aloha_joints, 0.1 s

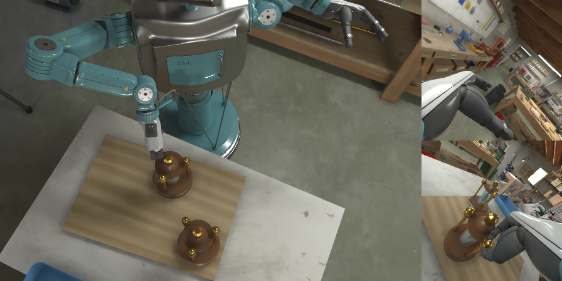R joints 143 41 -123 132 73 -68 96, 462 -164 169, 0 0 -100, 100 -8 0, 11, tips 15 28 124, 15 64 126, 7 44 74. L joints 38 132 20 135 -102 94 3, 382 423 500, 96 22 -15, 25 -94 23, 96, tips 15 12 123, 21 -106 124, 4 -106 125. Torso joints 251. Camera 1025 -99 1437, -41 7 -91, 16 99 0
[0.666, 2.308, 0.343, 2.348, -1.788, 1.636, 0.052, 1.00, 0.015, 0.012, 0.123, 0.021, -0.106, 0.124, 0.004, -0.106, 0.125, 2.497, 0.723, -2.151, 2.301, 1.277, -1.190, 1.684, 0.12, 0.015, 0.028, 0.124, 0.015, 0.064, 0.126, 0.007, 0.044, 0.074, 0.251]

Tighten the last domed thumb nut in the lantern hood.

[0.667, 2.307, 0.343, 2.348, -1.788, 1.636, 0.052, 1.00, 0.015, 0.012, 0.123, 0.021, -0.106, 0.124, 0.004, -0.106, 0.125, 2.497, 0.722, -2.151, 2.301, 1.277, -1.191, 1.684, 0.00, 0.015, 0.034, 0.123, 0.016, 0.056, 0.123, 0.007, 0.044, 0.072, 0.251]
